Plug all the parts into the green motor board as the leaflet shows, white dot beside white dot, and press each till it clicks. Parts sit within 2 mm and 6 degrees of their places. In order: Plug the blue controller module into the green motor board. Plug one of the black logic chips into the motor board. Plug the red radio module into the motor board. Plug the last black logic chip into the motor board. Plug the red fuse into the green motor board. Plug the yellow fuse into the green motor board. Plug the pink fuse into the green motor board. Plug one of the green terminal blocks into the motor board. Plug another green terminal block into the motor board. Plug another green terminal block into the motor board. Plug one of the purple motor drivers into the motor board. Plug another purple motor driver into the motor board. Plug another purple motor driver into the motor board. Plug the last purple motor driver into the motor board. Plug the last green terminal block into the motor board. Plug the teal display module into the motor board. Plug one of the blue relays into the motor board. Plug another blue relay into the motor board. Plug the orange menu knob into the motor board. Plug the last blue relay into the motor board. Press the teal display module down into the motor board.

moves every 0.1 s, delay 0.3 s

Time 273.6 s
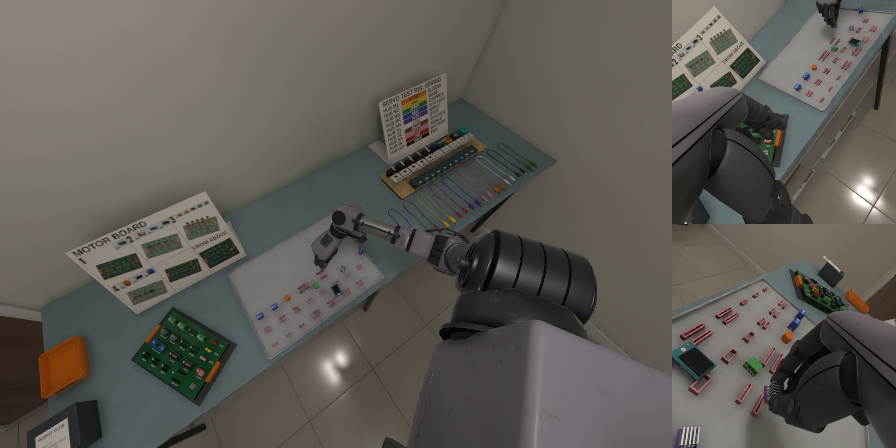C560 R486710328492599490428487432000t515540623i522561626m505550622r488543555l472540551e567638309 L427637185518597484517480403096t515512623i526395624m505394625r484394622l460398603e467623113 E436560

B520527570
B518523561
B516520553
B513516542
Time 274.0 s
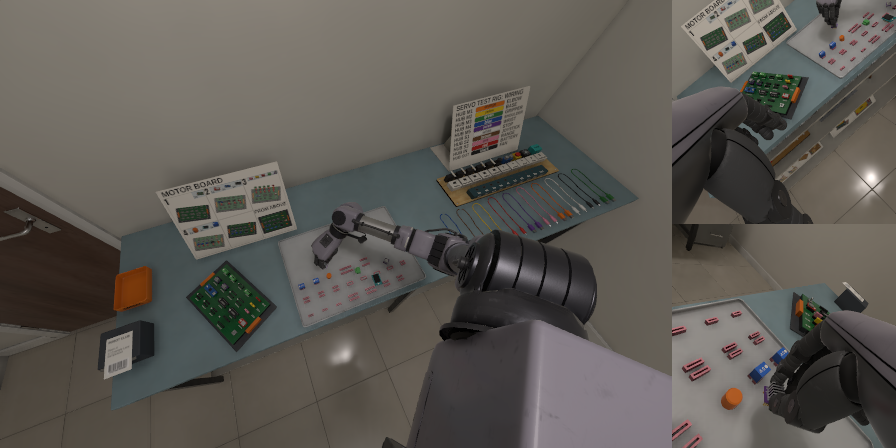C560 R493712329491599490425487435000t515540624i522561626m505550623r488543555l472540551e569641307 L429640188517597483513481403096t515512623i526395624m505394625r484394622l460398603e467625113 E436560

B509512531
B506507520
hold
hold
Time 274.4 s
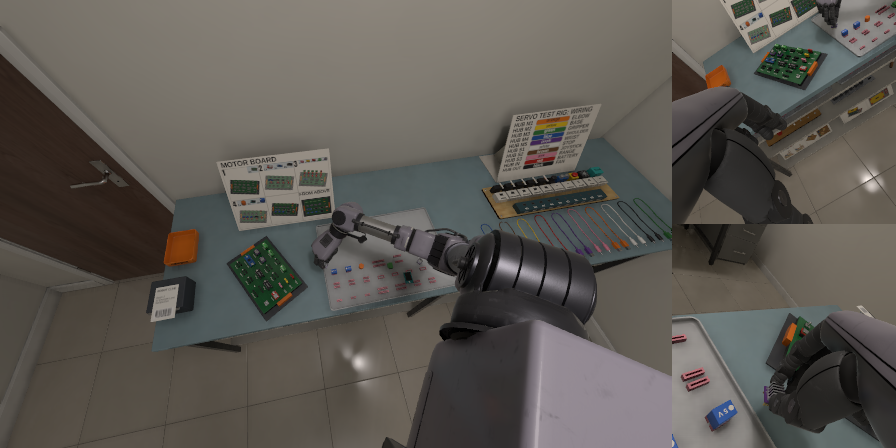C560 R492714335491599490426487434000t515540624i522561626m505550623r488543555l472540551e573642314 L430641193518597483514480403096t515512623i526395624m505394625r484394622l460398603e468627121 E436560

hold
hold
hold
hold
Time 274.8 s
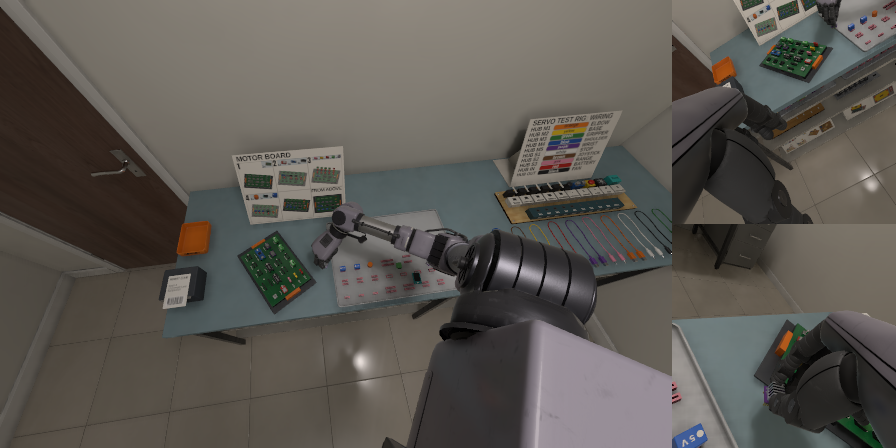C560 R491714333491599490426487434000t515540624i522561626m505550623r488543555l472540551e572642311 L428641192518597483514480403096t515512623i526395624m505394625r484394622l460398603e466626119 E436560

R498500500
R489497499500503500500
R477495498500507500500
R457496497500512500500
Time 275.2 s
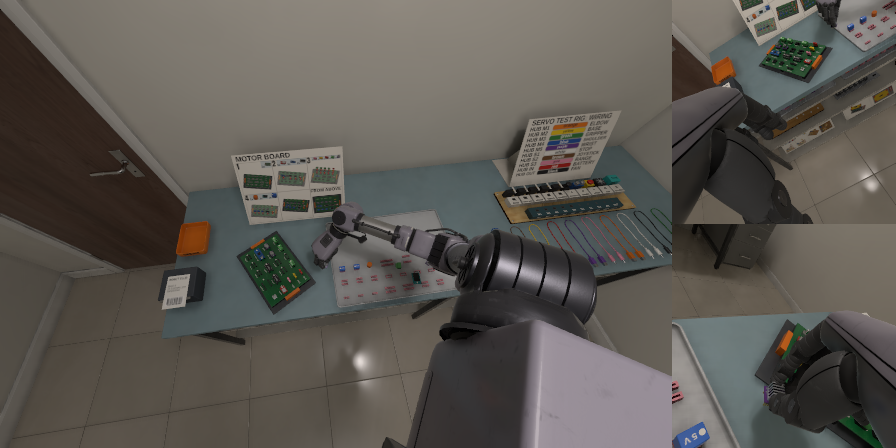C560 R490714332491599490426487434000t515540624i522561626m505550623r488543555l472540551e570642310 L427641190518597483514480403096t515512623i526395624m505394625r484394622l460398603e465627118 E436560

R441499496500517500500
R431499495500520500500t505520492i498480492
R434500495500519500500t505523489i498478490m500496498
R449506496500515500500t506527487i498476489m500494497
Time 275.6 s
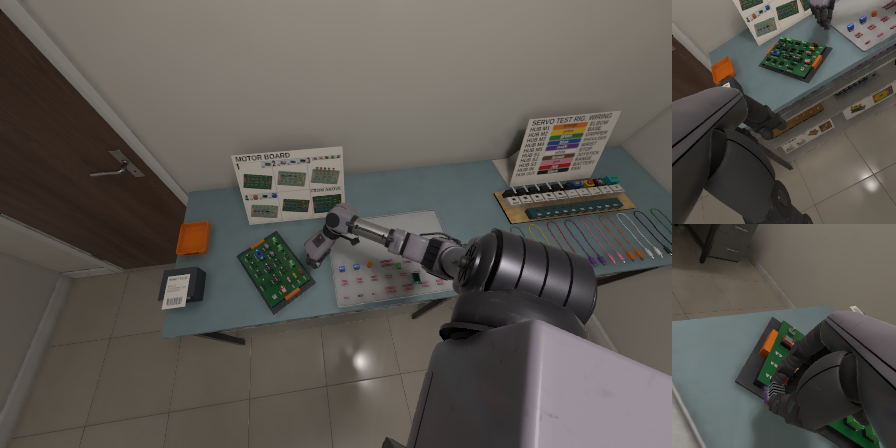C560 R483713331491599490422487439000t515540624i522561626m505550623r488543555l472540551e564645307 L427641190518597483514480403096t515512623i526395624m505394625r484394622l460398603e465627118 E436560

R467511497501510500500t506528486
R485509499501505500500
Ri498476489
R500500500
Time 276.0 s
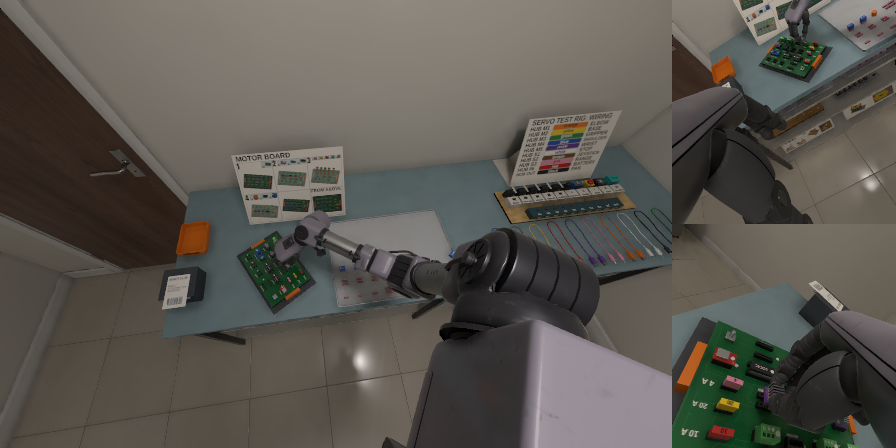C560 R455714331488599492408486464000t515540624i522561626m505549623r488543555l472540551e544650299 L428641191517597483514480403096t515512623i526395624m505394625r484394622l460398603e466627120 E436560

hold
R500501500
R501506502498500500500
R503510503496500499500
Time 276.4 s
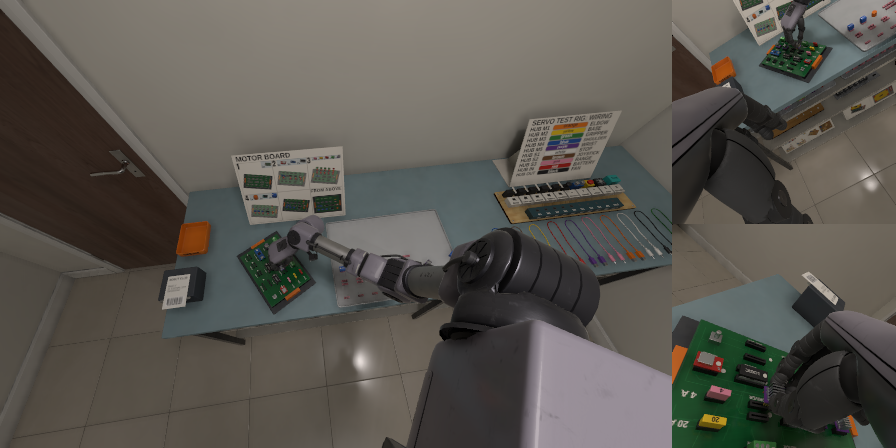C560 R450716329488599493406486468000t515540624i522561626m505549622r488543555l472540551e539650296 L427641190518597483514480403096t515512623i526395624m505394625r484394622l460398603e465627118 E436560

R502511502496500499500
R501510500
R500508500
R500507500
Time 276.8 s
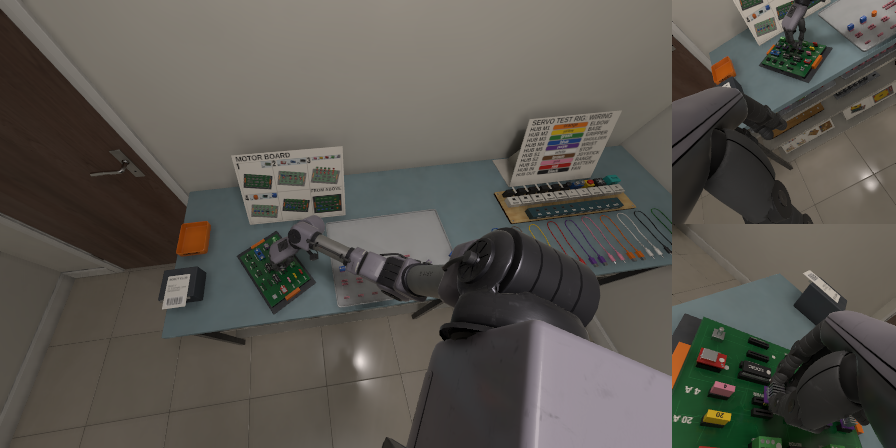C560 R452718331489599490406486468000t515540624i522561626m505549622r488543555l472540551e539649298 L428641191518597483514480403096t515512623i526395624m505394625r484394622l460398603e466626119 E436560

R500507500
R500508500
R501509500i498475488m500496498
R501511499t506527487i498476489m500492495
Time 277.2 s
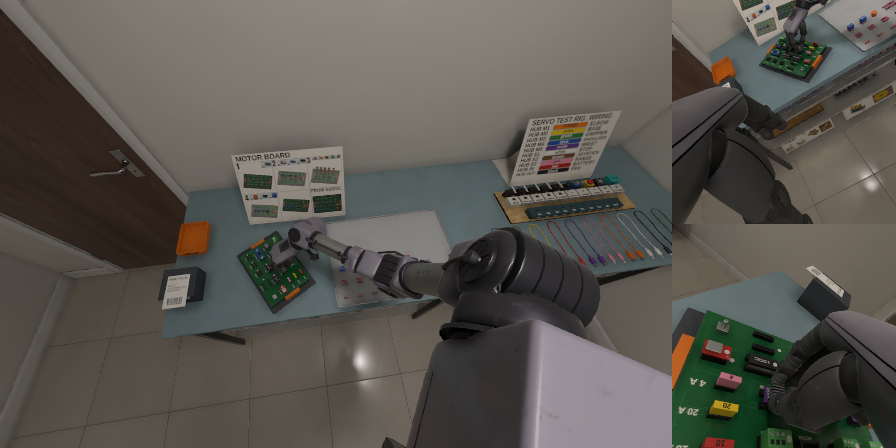C560 R452721331489599489406486469000t515540624i522561626m505549622r488543555l472540551e537648299 L428641191518597483514480403096t515512623i526395624m505394625r484394622l460398603e466626119 E436560

Rt504530485i498481493
hold
R501504499
R500499499
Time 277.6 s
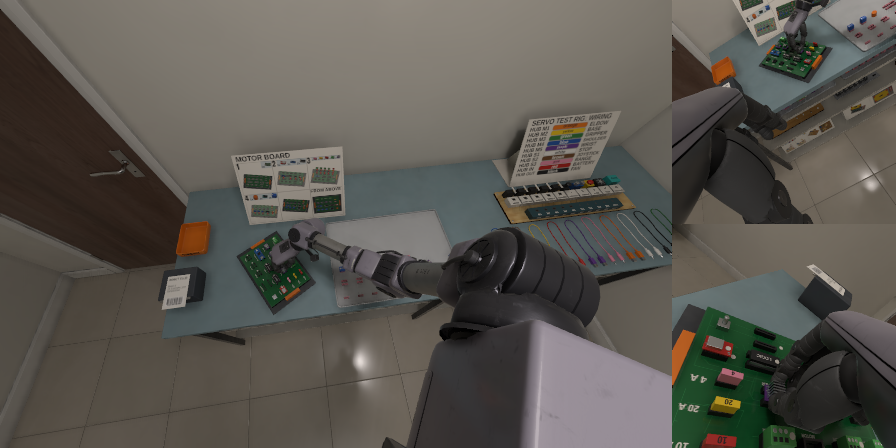C560 R450723330488599488406485469000t515541623i522561625m505547622r488543555l472540551e535648298 L427641190518597483514480403096t515512623i526395624m505394625r484394622l460398603e465627118 E436560

R500497499
R499496499i498478492
R499496499
hold
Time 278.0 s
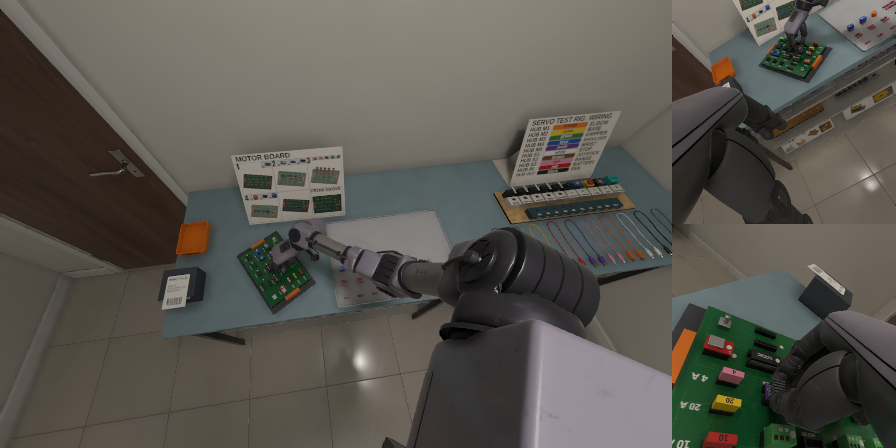C560 R451723330489599489406486469000t515542623i522562626m505546621r488543555l472540551e536649298 L427641190518597483514480403096t515512623i526395624m505394625r484394622l460398603e465627118 E436560

hold
R499498500t502516494i499488496m500496498
R499499500t501500500i500499500m500499500
R499498499t500499500i500501500m500501500
R499497499i500501500
R500494499t500501499i500501500m500502500
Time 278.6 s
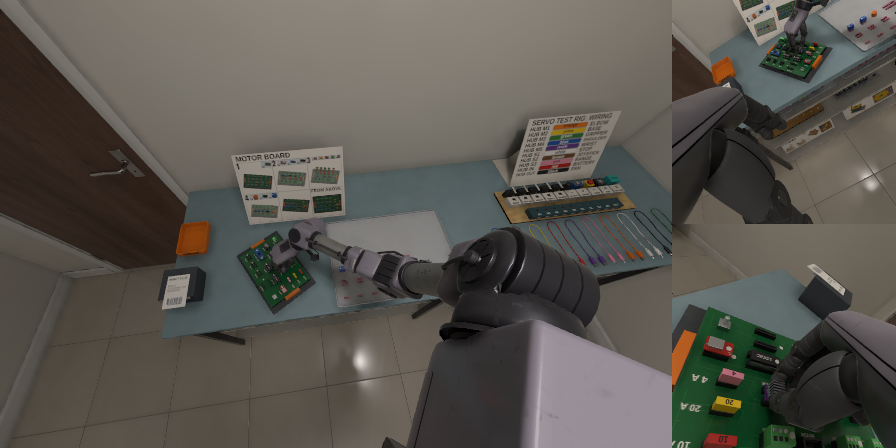C560 R451723330489599489406486469000t515541623i522563627m505546621r488543555l472540551e536649298 L427641190518597483514480403096t515512623i526395624m505394625r484394622l460398603e465627118 E436560

R500490500t500500499i500501500m500502500
R500486499t500496499i500504499m500507500
R500485500t500492500m500512502r500498504l500499504
R500490500t500492501i500501499m500512503r500497506
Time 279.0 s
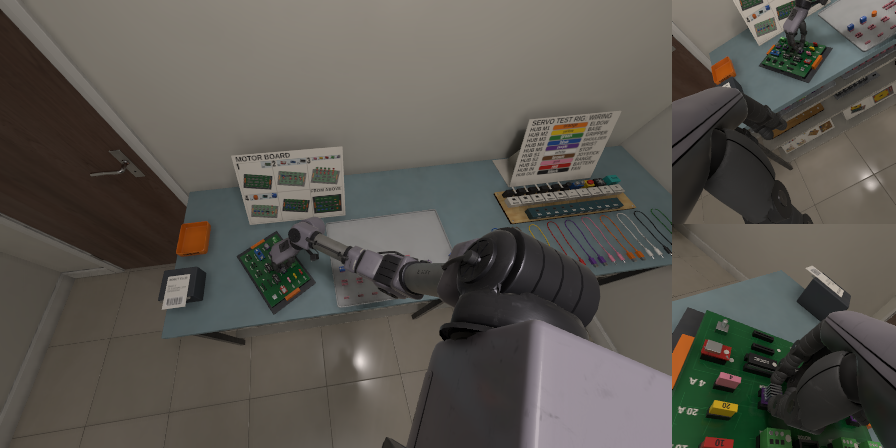C560 R451721330489599489406486469002t515539624i522564627m505547621r488543555l472540551e536649298 L427641190518597483514480403096t515512623i526395624m505394625r484394622l460398603e465627118 E436560

Ri500498499m500509503r500499506l500499504
R500500500i500496500r500499506l500499504
Ri500497500r500499505l500499504
Rm500501501
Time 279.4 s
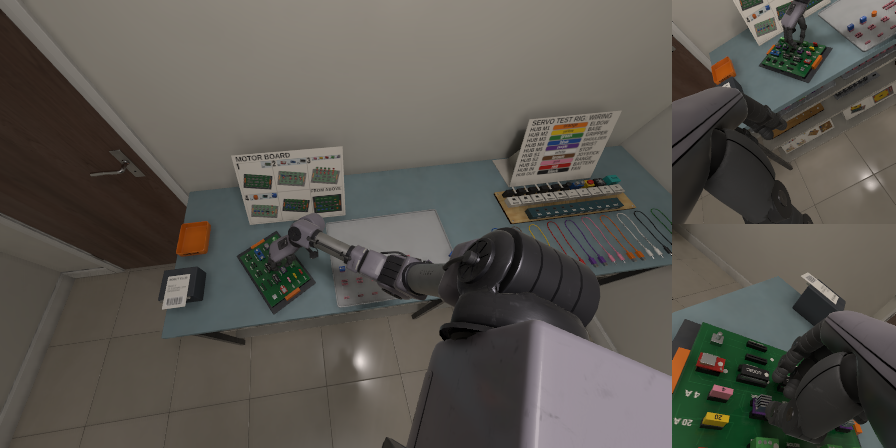C560 R451716329489599489406486469016t515532624i522567626m505559624r488541560l473539555e539649298 L427641190518597483514480403096t515512623i526395624m505394625r484394622l460398603e465627118 E436560

Rm500501501
R501500501l500500501
hold
hold
hold
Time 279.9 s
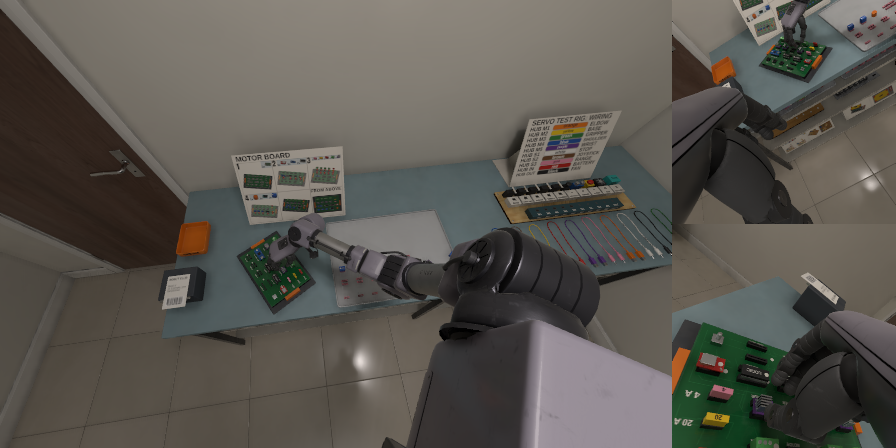C560 R451716329489599489406486469018t515531624i522564626m505563625r489540566l473538559e539649298 L427641190518597483514480403096t515512623i526395624m505394625r484394622l460398603e465627118 E436560

R510492501500497500500t500498501i500502500m500502500
R523486502500493500500t500496501i500503500m500504500
R542490503501486500500t500497500
R556497503501480500500
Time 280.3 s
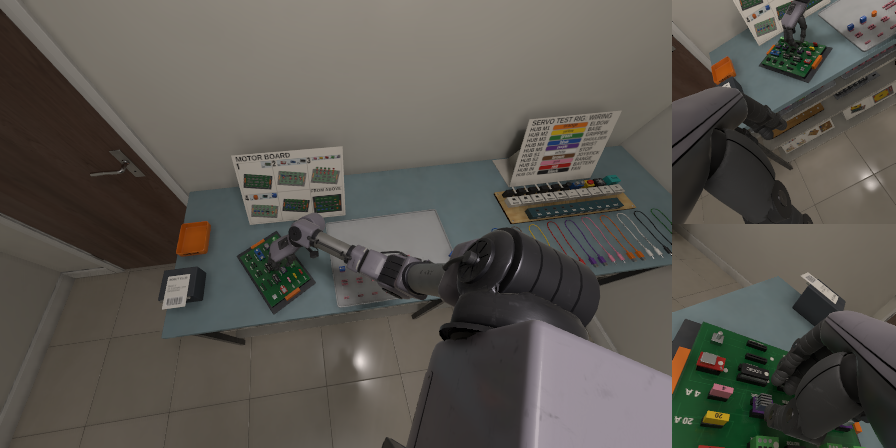C560 R451716330489599489406486469018t515531624i522564626m505563625r489540566l473538559e539649298 L427641190518597483514480403096t515512623i526395624m505394625r484394622l460398603e465627118 E436560

R566500504500477500500
R568500505499476500500
R569500505499476500500
R569500504500476501500
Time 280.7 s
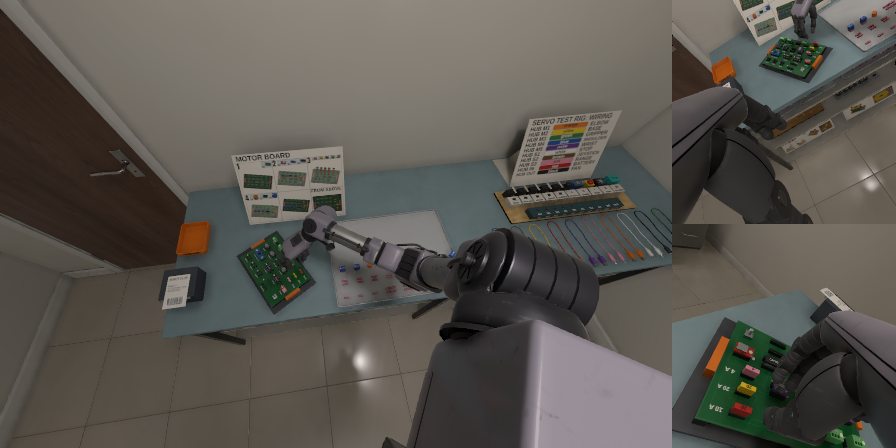C560 R467712331491599489413487452024t515527624i522566626m505567626r489540566l473538559e553648303 L427641190518597483514480403096t515512623i526395624m505394625r484394622l460398603e465627118 E436560

R568501504500476501500
R570501505499476500500
R570500505499476500500
R568500504500476500500
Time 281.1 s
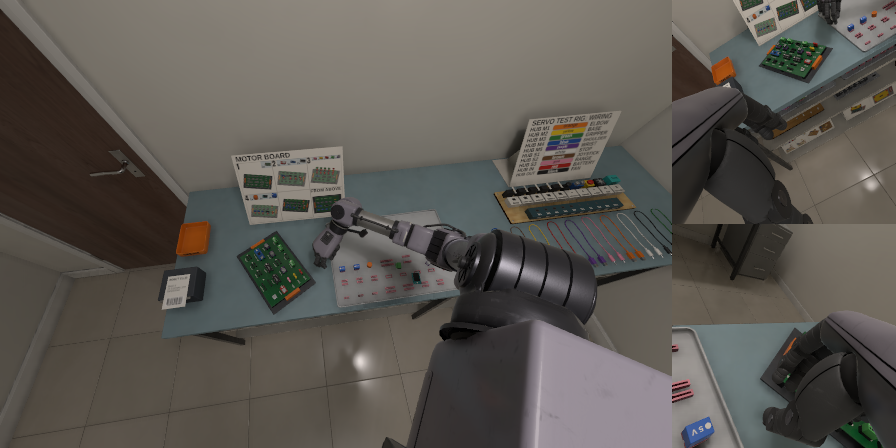C560 R495712332494599487435486425025t515527624i522567626m505567626r489540566l473538559e571640313 L427641190518597483514480403096t515512623i526395624m505394625r484394622l460398603e465627118 E436560

R570501504500475500500
R569501504500476500500
R569500505500476500500
R568500504500477500500
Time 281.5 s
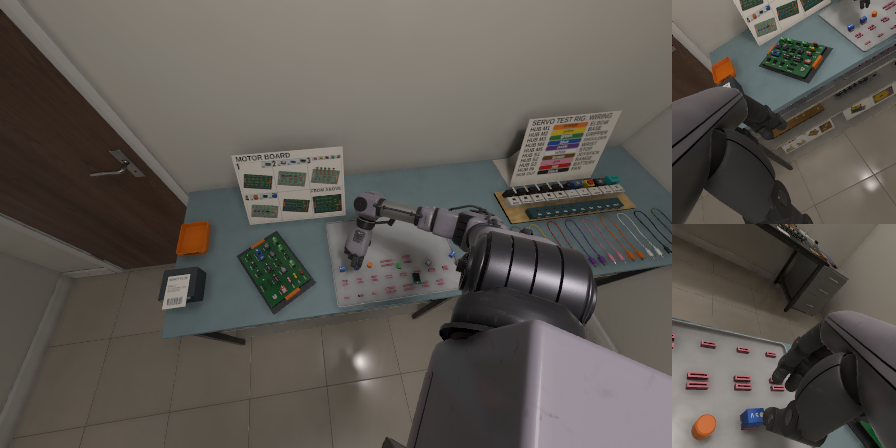C560 R525712334498599486465486407025t515527624i522567626m505567626r489540566l473538559e585629320 L427641190518597483514480403096t515512623i526395624m505394625r484394622l460398603e465627118 E436560

R569500504500476500500
R569501504500476500500
R566505504500477500500
R563510504500478499500
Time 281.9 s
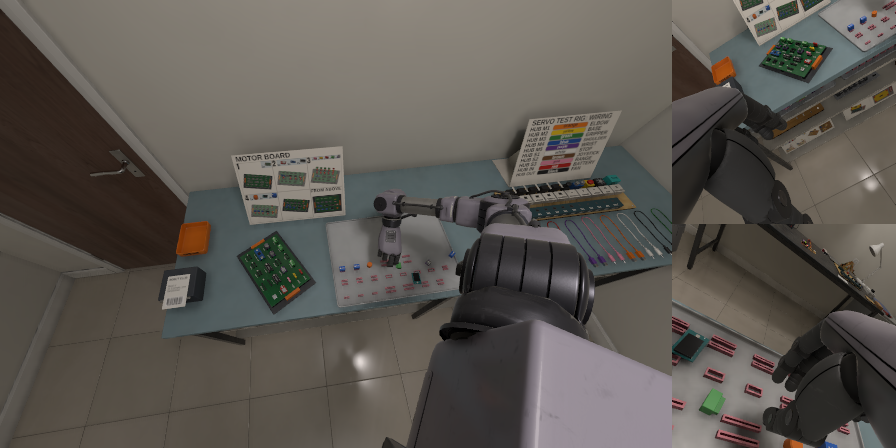C560 R554712336502599487498487401025t515527624i522567626m505567626r489540566l473538559e596619324 L427641190518597483514480403096t515512623i526395624m505394625r484394622l460398603e465627118 E436560

R548514503500483499500
R531516501500489500500
R515519501500495500500
R504519500
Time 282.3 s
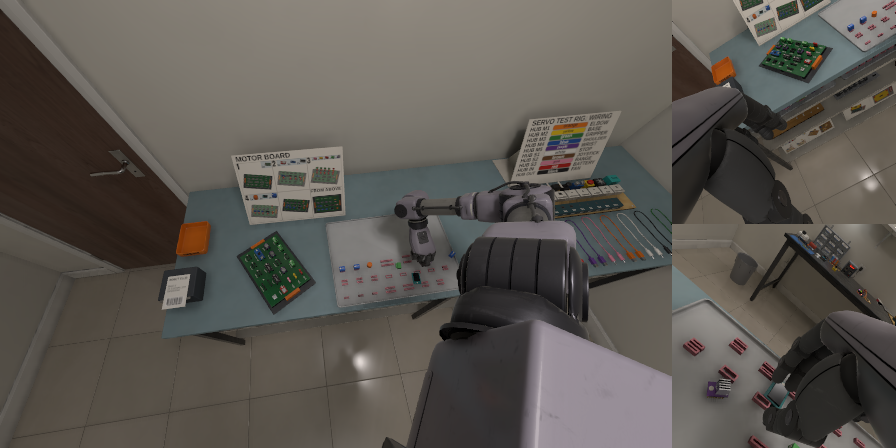C560 R582714338506599488532487406025t515527624i522567626m505567626r489540566l473538559e603612324 L427641190518597483514480403096t515512623i526395624m505394625r484394622l460398603e465627118 E436560

R498513499
R499505500501500499500
R500501501
hold
